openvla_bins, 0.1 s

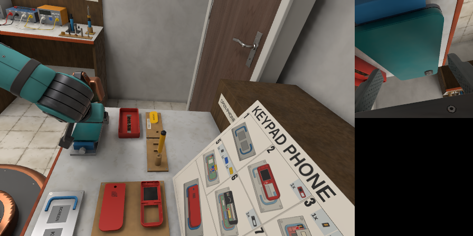R -278 7 620, -22 21 95, -98 -4 -22, 95. Camera 450, 15 -81 -57

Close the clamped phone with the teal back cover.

128 128 127 128 128 128 220
